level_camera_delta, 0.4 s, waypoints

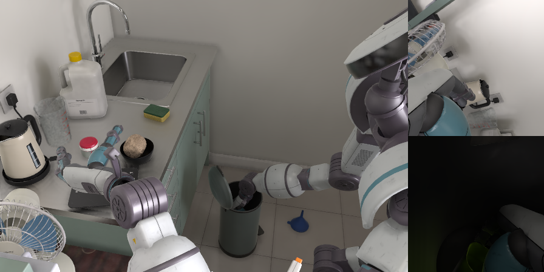R 172 1460 1182, 32 90 -30, -81 43 41, 51, tips 23 21 153, 29 92 154, 6 92 155. L -264 559 692, -13 0 99, 91 -39 12, 119, tips 21 13 152, 30 -130 154, 6 -130 154. Camera 1599, 0 61 79, 100 0 0

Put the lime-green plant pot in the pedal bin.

R500500500500500500502t500499500i500501500m500501500 L500500500
